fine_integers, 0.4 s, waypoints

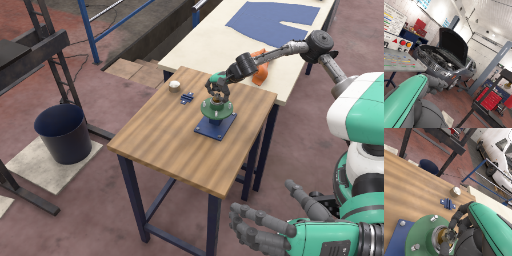R 590 -241 983, 0 0 -100, 85 -53 0, 16, tips 18 26 107, 17 67 108, 6 45 63, -10 43 56, -22 42 51. L 402 382 1323, 73 -64 -25, -68 -71 -17, 96, tips 15 12 123, 21 -106 124, 4 -106 125, -13 -107 122, -28 -104 102. Base. Camera 440 675 1763, 19 -68 -71, -97 -25 -1
59004,-24109,98274,27422,15302,3,1551,1849,2577,10685,1736,6739,10775,648,4516,6255,-1006,4257,5582,-2179,4169,5060,40153,38172,132251,20303,-9711,16785,9600,1504,1197,12309,2112,-10564,12424,397,-10617,12530,-1256,-10691,12154,-2813,-10437,10222,0,0,0

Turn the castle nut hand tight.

59193,-24127,98361,18082,25680,18,1884,1795,2433,10663,1687,6867,10777,648,4416,6805,-1007,4057,6032,-2179,4019,5360,40114,38166,132259,20336,-9693,16751,9600,1502,1196,12310,2112,-10562,12425,397,-10616,12531,-1257,-10692,12153,-2814,-10435,10223,-30,43,4
